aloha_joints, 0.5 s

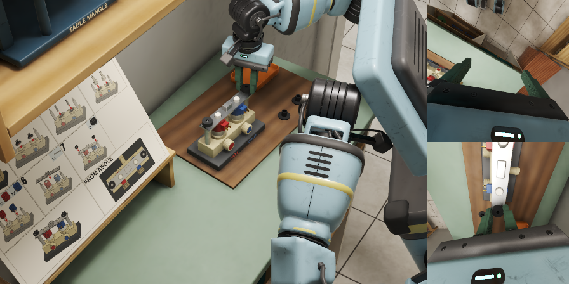R joints 140 47 -96 91 -77 97 -39, 549 -282 140, 0 0 -100, 99 -12 0, 23. L joints 150 37 -67 116 131 -113 92, 331 155 300, 0 0 -100, 0 100 0, 110. Torso joints 346. Base. Camera 320 846 1110, 19 -68 -71, -97 -26 -1
[2.618, 0.652, -1.174, 2.017, 2.287, -1.965, 1.598, 1.00, 2.435, 0.819, -1.672, 1.591, -1.346, 1.698, -0.679, 0.21, 0.346, 0.000, 0.000, 0.000]

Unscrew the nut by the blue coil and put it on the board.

[2.617, 0.653, -1.174, 2.017, 2.287, -1.964, 1.598, 1.00, 2.387, 0.820, -1.603, 1.591, -1.379, 1.733, -1.788, 0.17, 0.346, 0.000, 0.000, 0.000]
